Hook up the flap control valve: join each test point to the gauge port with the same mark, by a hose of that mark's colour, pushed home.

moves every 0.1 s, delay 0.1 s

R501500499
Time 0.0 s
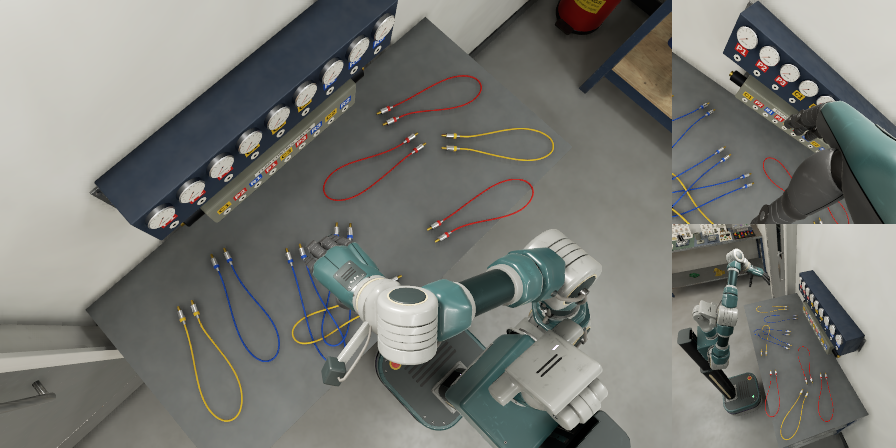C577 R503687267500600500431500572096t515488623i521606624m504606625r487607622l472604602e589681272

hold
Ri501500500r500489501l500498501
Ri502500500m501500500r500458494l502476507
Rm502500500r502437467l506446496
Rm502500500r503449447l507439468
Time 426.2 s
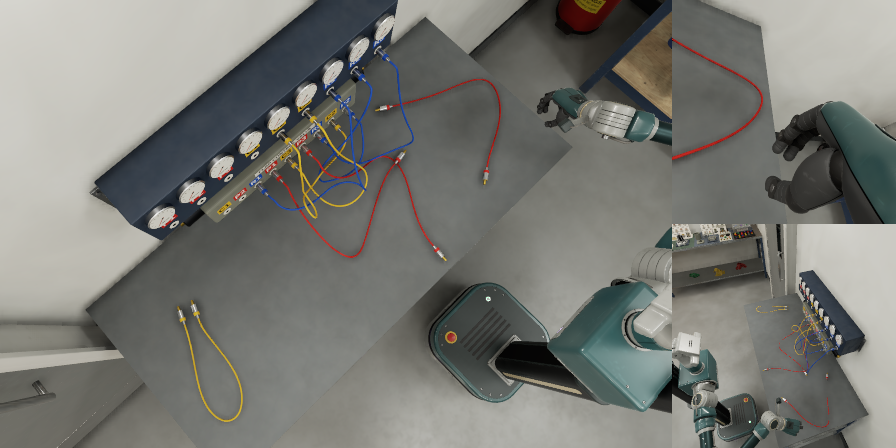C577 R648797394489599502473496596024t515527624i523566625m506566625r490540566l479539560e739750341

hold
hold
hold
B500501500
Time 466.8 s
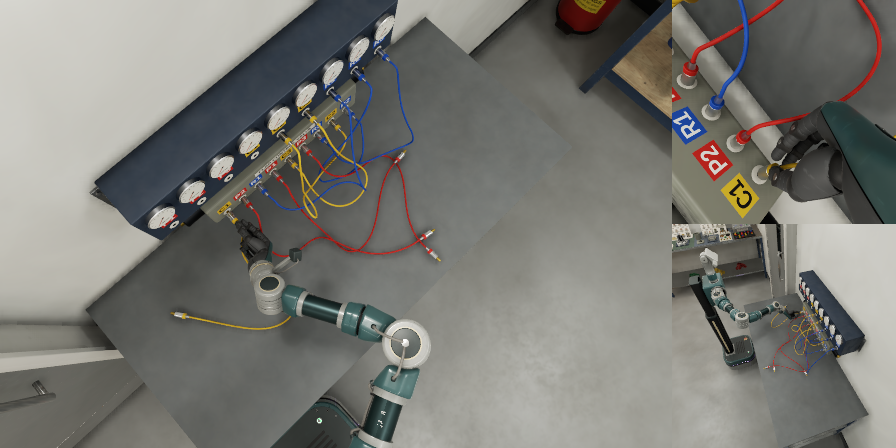C577 R443789314431500573527593526003t516538624i521557626m504556626r490540566l479539560e540748241

Rm499498498
Rt499502500m499497498
Rm499496498
Rt499503500
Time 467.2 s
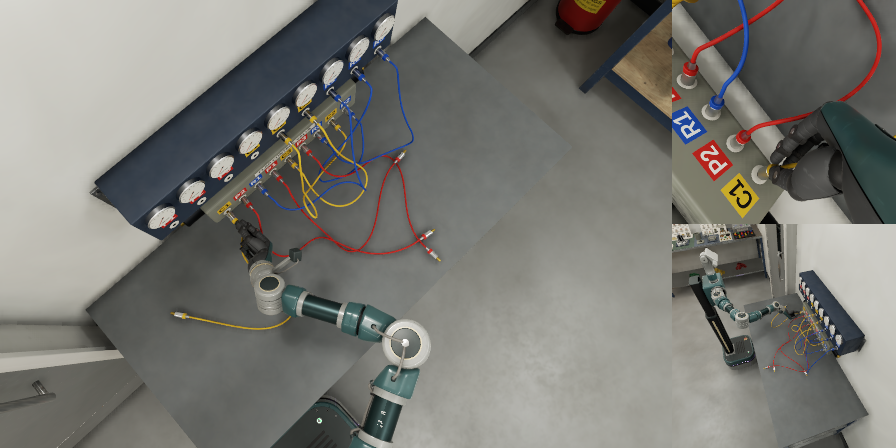C577 R443789314431500573527593526000t515539625i521554626m503554625r490540566l479539560e540748241

Rt499503499m501497499
hold
Rm502498500
R499499500t498503498m502499500
R498498501500499501500
R497497503m501500500
R496497505
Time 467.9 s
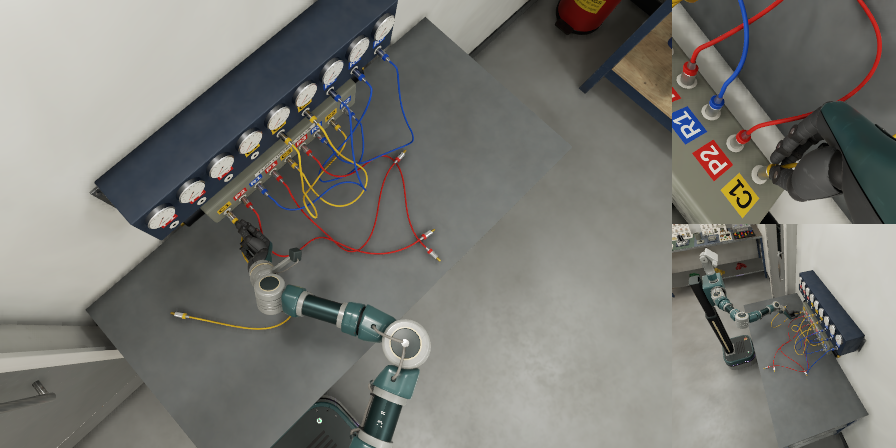C577 R443789314431500572527593526000t515539624i521554626m505554625r490540566l479539560e540748241

R494497506
R493497506
R491496506t498500501m497498500
R490496507
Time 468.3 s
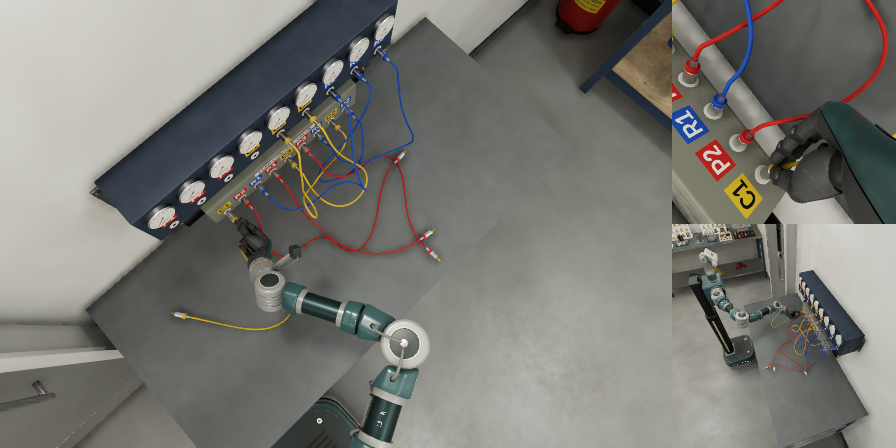C577 R442789315431500572527593526000t515539624i521554626m506555625r490540566l479539560e539748242

R488496507t498502501m497499502
R486495508t499506500m498502504
R485495508t499508499m499503504
R485494508t499510497m501505505
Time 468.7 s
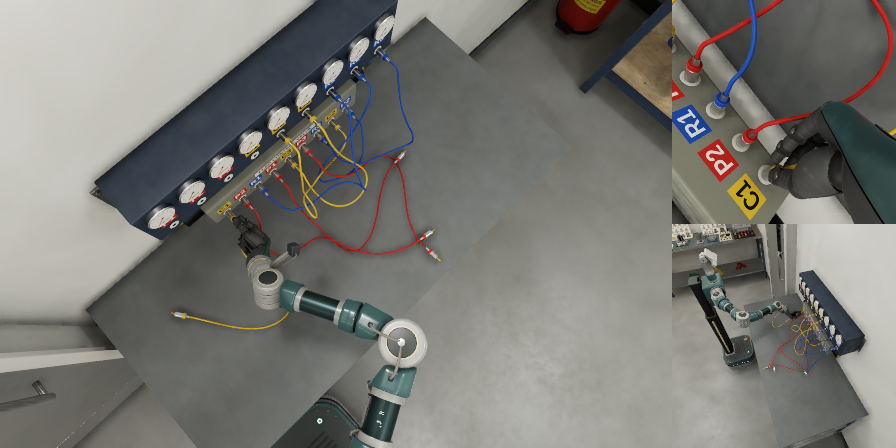C577 R441789317431501573527593525001t515537626i521554626m503551623r490540566l479539560e537748242

R484494509
hold
R488495507t497501497m501503503
R493496502t496501495m501505504
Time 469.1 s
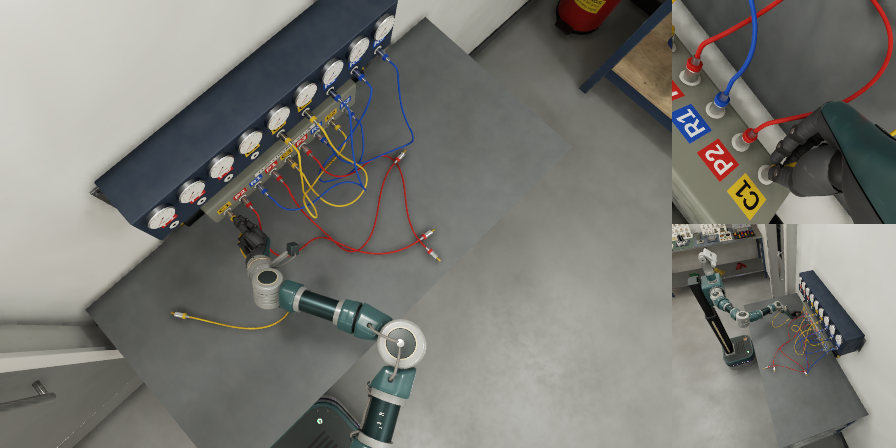C577 R441789317431501573528593525000t516539625i521554626m504553623r490540566l479539560e536748243

R497497499t496501495m501505505
R500497496t496504495m501504504
R500498496t498506498m500504504
Rt499506500m498505504
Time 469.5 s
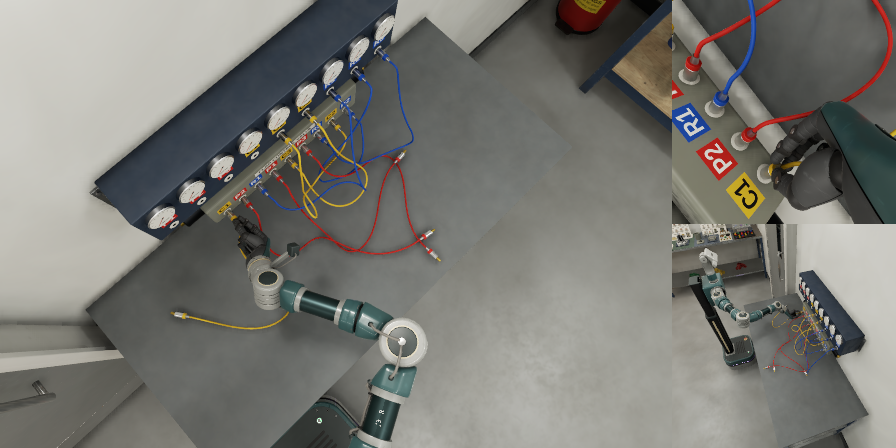C577 R441789316431500572527593526001t513538621i521554626m505554625r490540566l479539560e538749242

hold
hold
hold
Rt504494503i503505500m502503498
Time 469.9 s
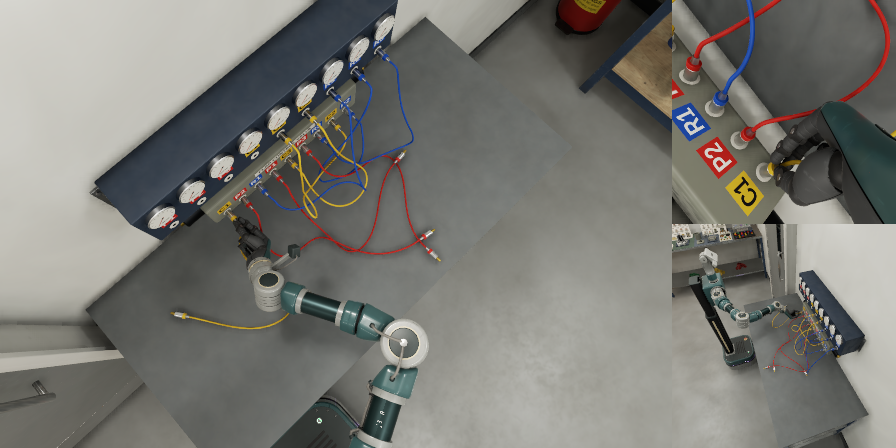C577 R442788315431500572526593526000t511541622i521554626m504556627r490540566l479539560e539749242

Rt505486503i503510500m503509497
Rt505482503i502511500m503513497
Rt501490500m503511498
R500498498t499498500m501504501
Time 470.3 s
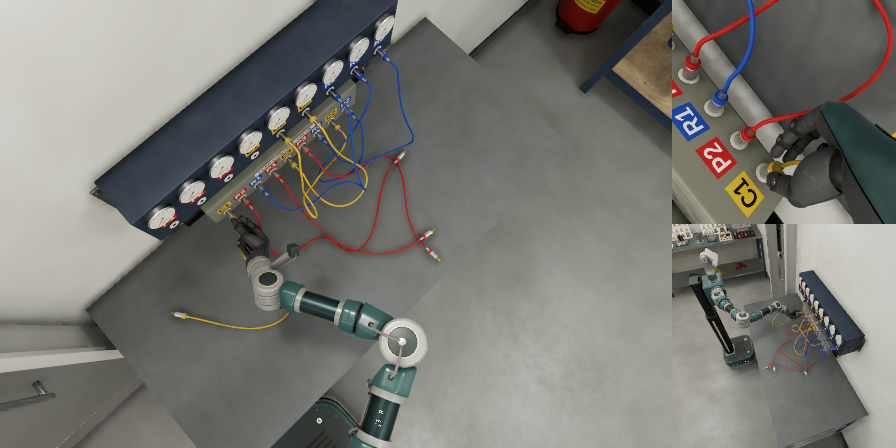C577 R441789316431500572527593526019t516529625i524563626m506564624r490540566l479539560e538749242

Rt499502499m500499501
R500499498
R505498496
R511495492e510496495
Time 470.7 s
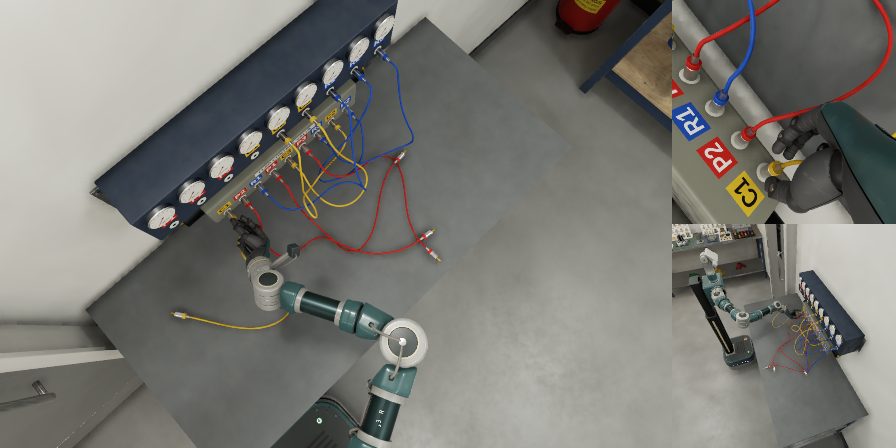C577 R441789316431500572526593526024t515527624i523566626m507567625r490540566l479539560e539749242

R521489485
R528482478
R529475473
R523470471
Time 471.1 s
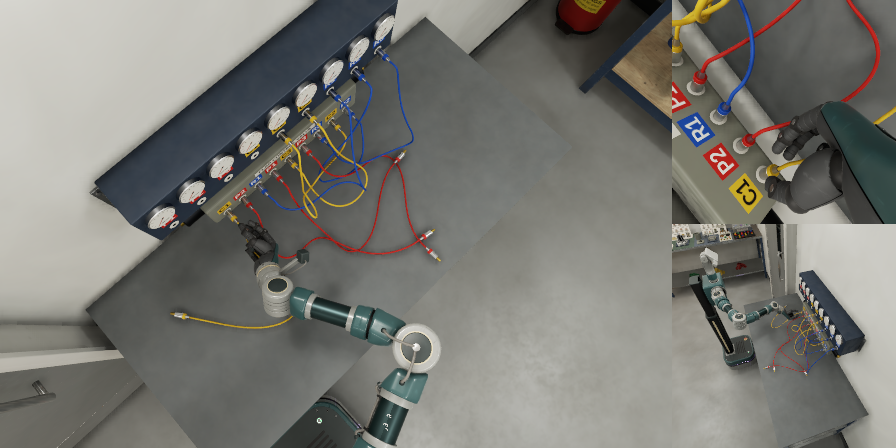C577 R448785311431500572527593526024t515527624i523566626m507567625r490540566l479539560e547747238

R514472474
R508477479
R503486488
hold
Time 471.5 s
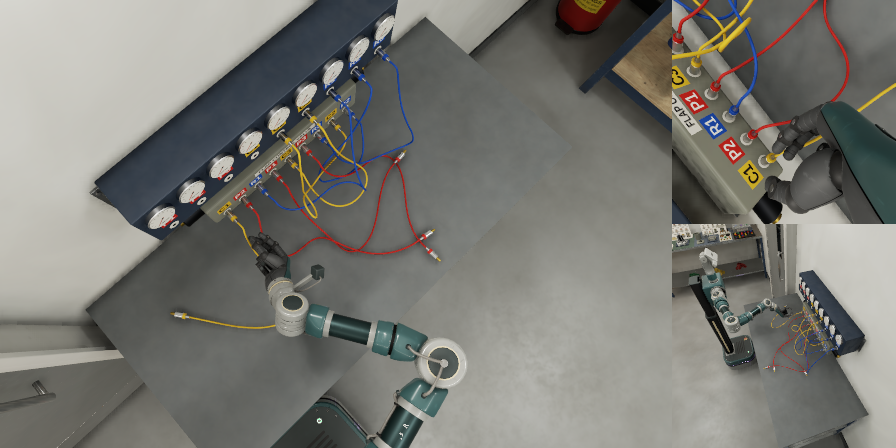C577 R456775301431500572527593526024t515527624i523566626m507567625r490540566l479539560e556747233

hold
hold
R500499498
R500498498
R500494498e501494499
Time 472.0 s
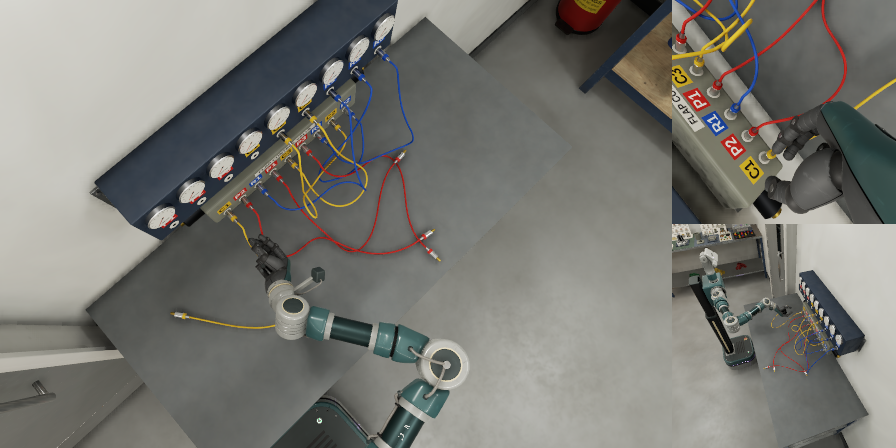C577 R456773300431500572526593526024t515527624i523566626m507567625r490540566l479539560e557747232

R500488498e501489499
R500481498e500482500
R500477498e500478500
R500472499e500474500
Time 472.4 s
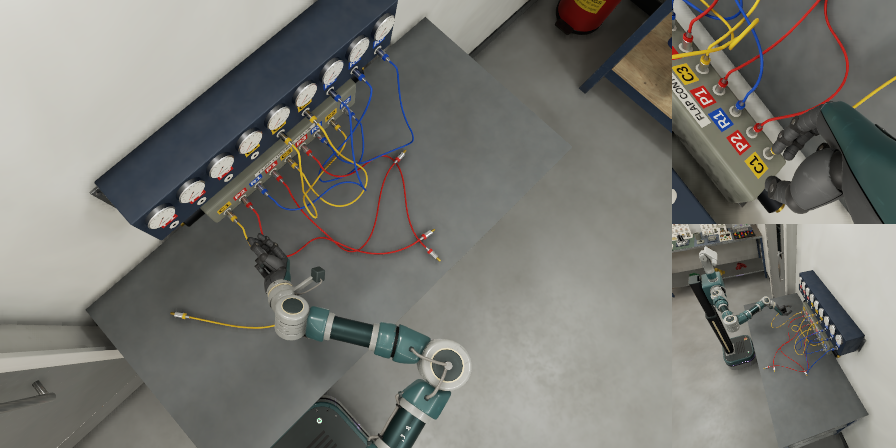C577 R456769300431499572526593526024t515527624i523566626m507567625r490540566l479539560e557743232

R500468499e500474500
R500469498e500474500
R500473498e500475500
R500475498e500476500
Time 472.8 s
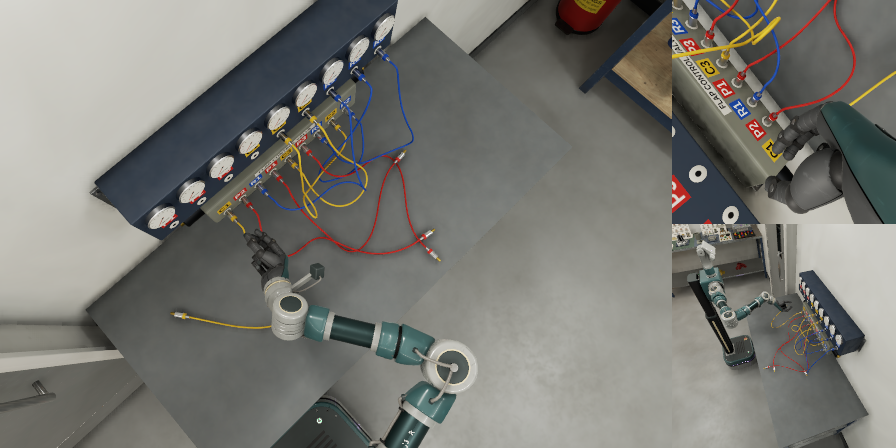C577 R456757300431500572527593526024t515527624i523566626m507567625r490540566l479539560e557733232

R500475499e500476500
R500475498e500475500
R500474498e500475500
R500475498e500476500
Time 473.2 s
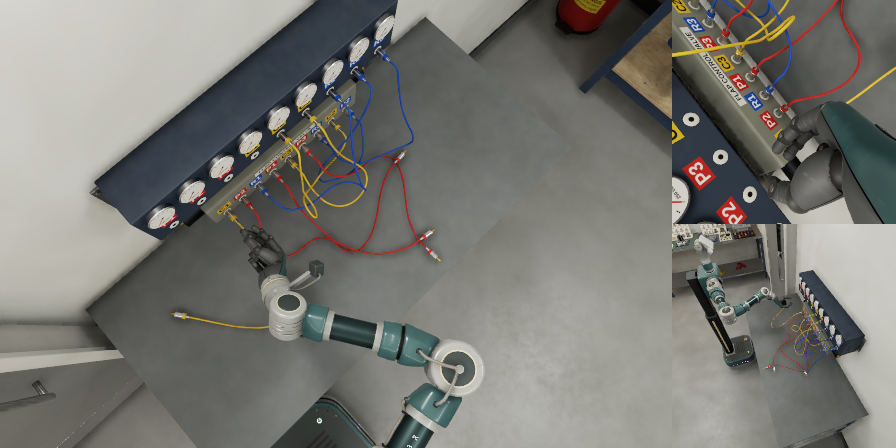C577 R456748300431500572527593526024t515527624i523566626m507567625r490540566l479539560e557723232

R500475498e500476500
R500475498e500475500
R500474498e500475500
R500474498e500475500
